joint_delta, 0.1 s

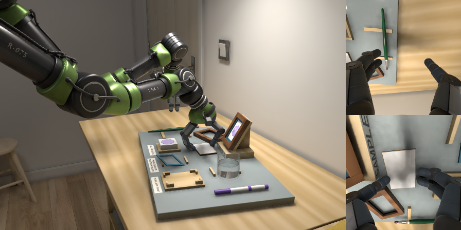R joints -37 43 49 -25 -58 -140, 657 157 877, 0 0 -100, -100 -6 0, 53, tips 0 -35 133, 12 35 134, -12 35 135. L joints 11 27 91 -41 -105 -118, 598 389 968, -1 0 -100, 2 100 0, 93, tips 0 55 145, 12 -54 147, -12 -55 147. Torso joints 640. Base. Camera 384 -812 1310, 17 94 -30, 98 -18 -2

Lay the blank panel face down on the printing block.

R501502490501504502492t500504497i500495496m500495496 L500500500500500500499t500501500i500500500m500500500 B500500500
